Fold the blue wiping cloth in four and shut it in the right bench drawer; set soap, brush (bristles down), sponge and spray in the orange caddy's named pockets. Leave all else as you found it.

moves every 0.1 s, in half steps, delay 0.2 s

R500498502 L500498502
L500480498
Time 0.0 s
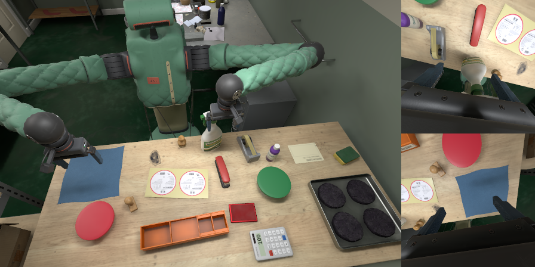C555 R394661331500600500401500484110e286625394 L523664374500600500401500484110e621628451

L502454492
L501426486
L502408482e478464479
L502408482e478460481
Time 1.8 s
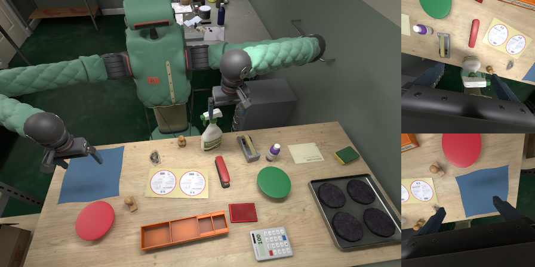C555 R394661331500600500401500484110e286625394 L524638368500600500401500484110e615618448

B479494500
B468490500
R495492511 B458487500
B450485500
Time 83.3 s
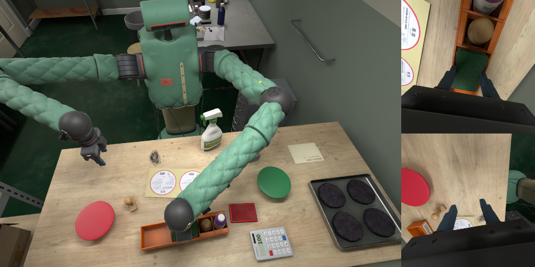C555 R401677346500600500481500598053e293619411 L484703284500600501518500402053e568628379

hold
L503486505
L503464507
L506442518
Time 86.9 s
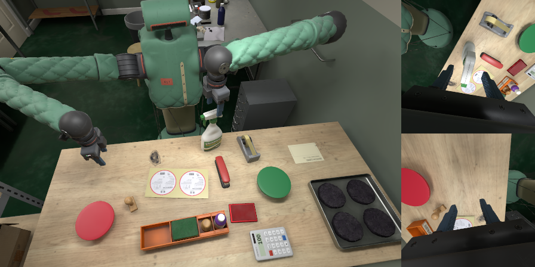C555 R401677346500600500481500598053e293620411 L513647384500600500546500411061e623596446

L502534502e501510488
L501518504
L501508504
hold
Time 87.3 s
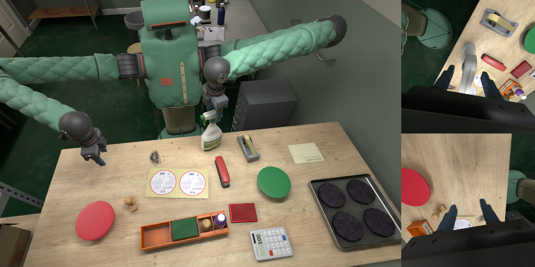C555 R401677346500600500481500598053e293619411 L513656384500600500545500411062e624598444

hold
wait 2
L503498503500500500460
L503498503500500500460
L502498502500500500460
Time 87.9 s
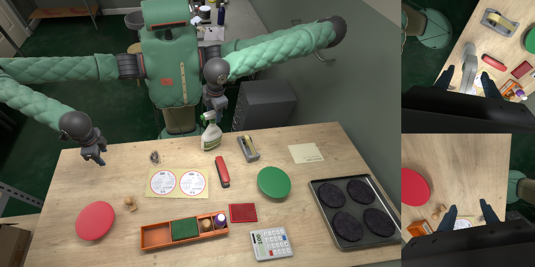C555 R401677346500600500481500598053e293619411 L513656384500600500545500411062e624599444

L502498502500500500464
hold
hold
hold
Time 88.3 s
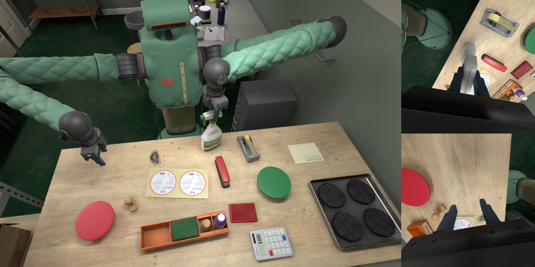C555 R401677346500600500481500598053e293619411 L513656384500600500545500411024e624599444

hold
L502492502
L500470502
L497444495
L484426470498504502500e471474481
L469418444498506502500e455466461
L459424425498506502500e443468444
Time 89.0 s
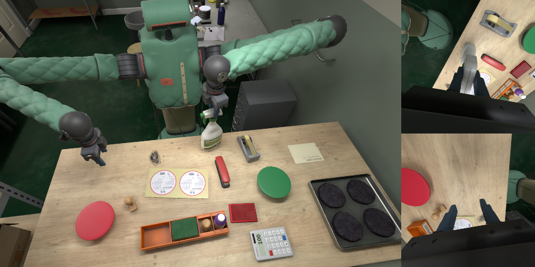C555 R401677346500600500481500598053e293620411 L512650383501600501545501411024e621595443

L455438416498508500500e437474435
L454458412498508500500e434482430
L454468410500508500500e430488427
L453480408500506502500e431496423
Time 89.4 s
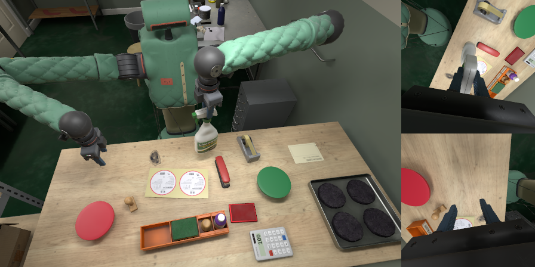C555 R401677346500600500481500598053e293620411 L505637368500600500541500409024e612590435

L453488408500506502500e427502422
L451492407500508500500e423506422
L449494405500508500500e419510421
L449494407500506500500e418512425
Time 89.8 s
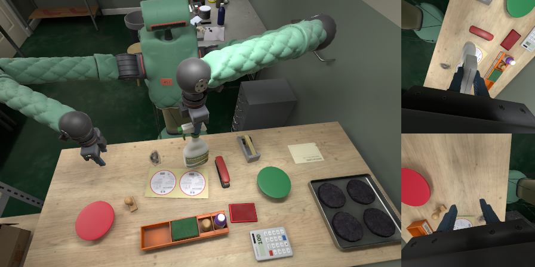C555 R401677346500600500481500598053e293619411 L493633345500600500535500406024e593588417

L451494405500506500500e414516426
L451494405500508500500e409520429
L451494405498508502500e407524430
L451494405500506500500e401528431
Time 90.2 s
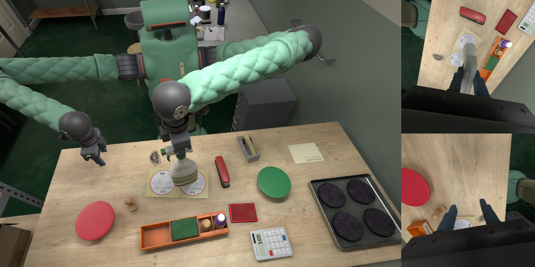C555 R401677346500600500481500598053e293619411 L481633324500600501530500405024e577589403

L451494405500506500500e394530432
L449494405500508500500e389534437
L450494403498508502500e380540439
L453494408500506500500e375544446
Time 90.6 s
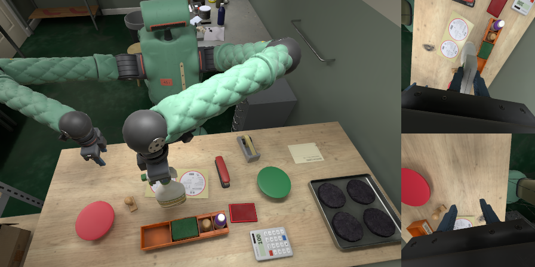C555 R401677346500600500481500598053e293619411 L472633305501600501526500403024e562592394

L457500415500506500500e372548447
L470516442500506500500e406546461
L485530468500506502500e443544469
L501520488
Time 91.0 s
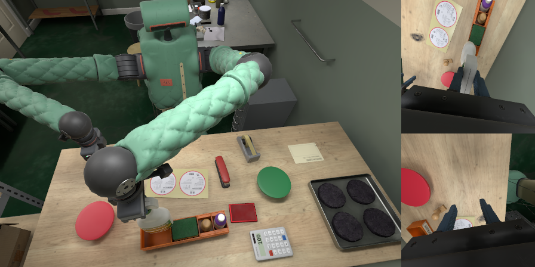C555 R401677346500600500481500598053e293619411 L461634284500600501521500402024e539598383

L504504499
L503494505
hold
hold
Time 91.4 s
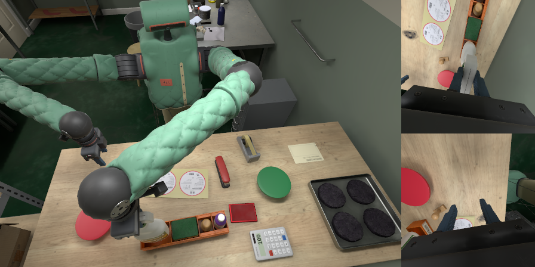C555 R401677346500600500481500598053e293619411 L458640279500600501518501402024e535602381

hold
hold
L503492503
L504500501
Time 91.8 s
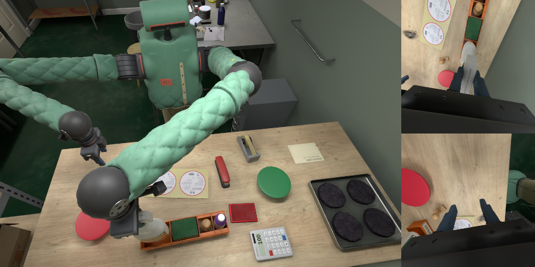C555 R401677346500600500481500598053e293619411 L458640279500600500518500402024e535602380

L502514498
L503528497
L502536500
L503538503
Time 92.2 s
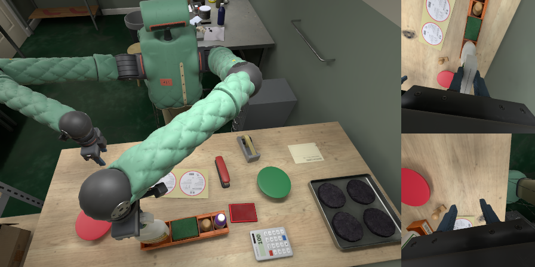C555 R401677346500600500481500598053e293619411 L458643279500600500518500402024e536604380

L501538504
L501528504
L501520504
L503510505
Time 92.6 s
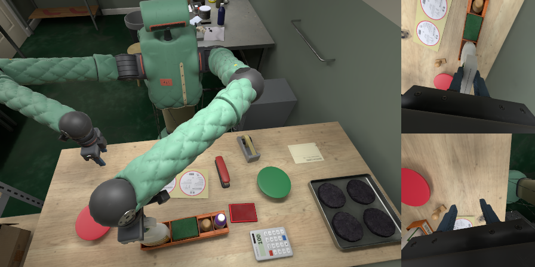C555 R401677346500600500481500598053e293619411 L458652278500600500518500402024e538607378

hold
hold
L502494502
hold
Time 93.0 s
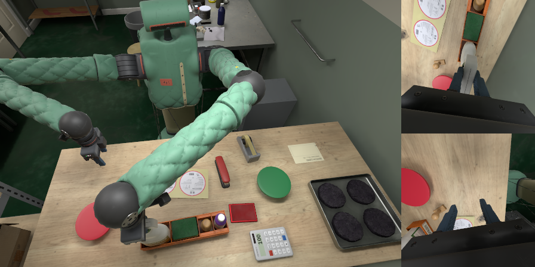C555 R401677346500600500481500598053e293619411 L458655278500600500518500402024e539609378

L501500504500500500532
hold
hold
hold
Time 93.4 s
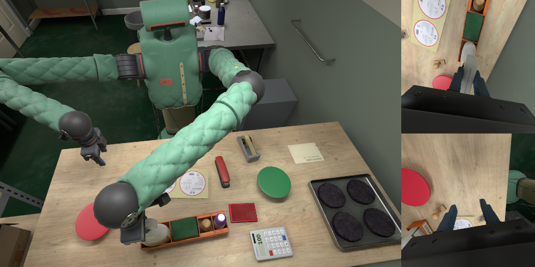C555 R401677346500600500481500598053e293619411 L458655278500600500518500402024e538609378

hold
hold
L502484502
L503462503
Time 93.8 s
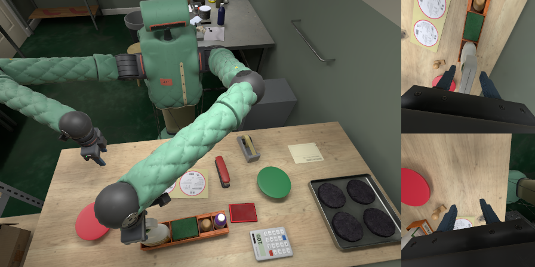C555 R401677346500600500481500598053e293619411 L458656278500600500518500402056e538609378

L503438507
L502418509
L498422528e471474510
L495438558
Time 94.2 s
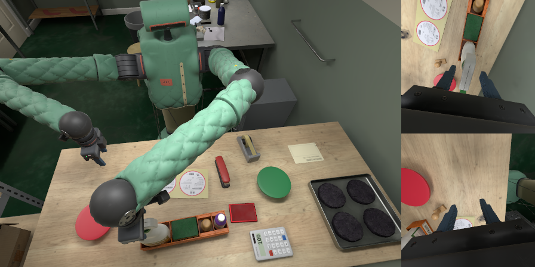C555 R401677346500600500481500598053e293619411 L458649278500600500518500402056e537607379

L492456582
L493466589
L492472582
L494478566
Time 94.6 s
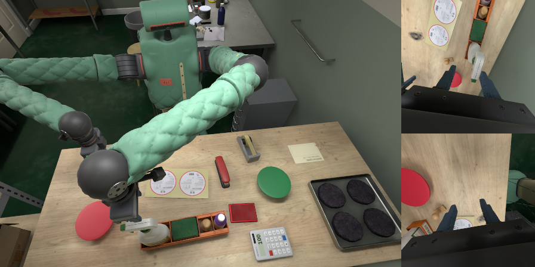C555 R401677346500600500481500598053e293619411 L457636289500600500518500402056e541598384

L496486544
L499494522
hold
hold
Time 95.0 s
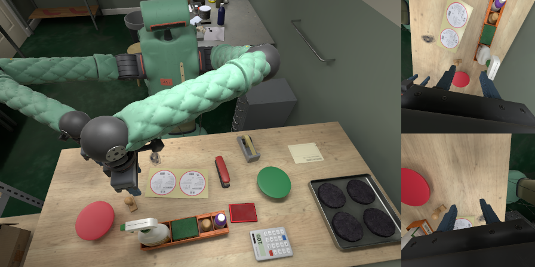C555 R401677346500600500481500598053e293619411 L455632303500600500518500402056e548593389

L503496505
hold
hold
L501496504
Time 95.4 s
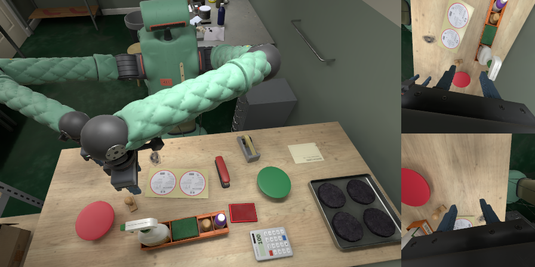C555 R401677346500600500481500598053e293619410 L455632303500600500518500402056e548593389

L501496504
hold
hold
hold
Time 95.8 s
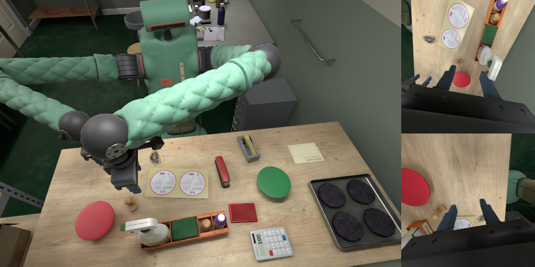C555 R401677346500600500481500598053e293619411 L455631303500600500518500402056e548593389

hold
hold
hold
hold
